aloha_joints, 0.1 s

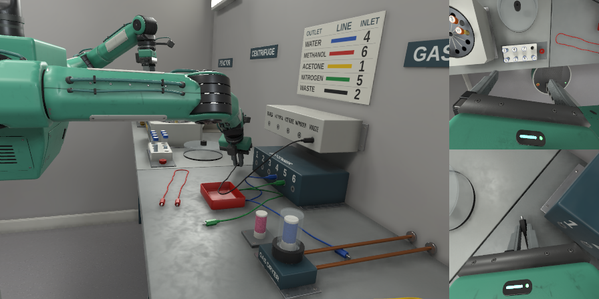R joints 91 -2 -107 65 -92 46 -159, 711 178 34, 32 38 -87, 76 -65 0, 14. L joints 127 80 -92 123 112 -109 33, 403 397 309, 10 -2 -99, -25 -97 0, 110. Torso joints 585. Base. Camera 316 -828 360, 31 92 -25, 95 -30 6
[2.210, 1.390, -1.606, 2.151, 1.950, -1.907, 0.578, 1.00, 1.596, -0.027, -1.870, 1.130, -1.601, 0.806, -2.777, 0.12, 0.585, 0.000, 0.000, 0.000]

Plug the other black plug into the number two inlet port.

[2.211, 1.390, -1.606, 2.152, 1.950, -1.907, 0.578, 1.00, 1.685, -0.015, -1.918, 1.250, -1.698, 0.845, -2.428, 0.00, 0.585, 0.000, 0.000, 0.000]
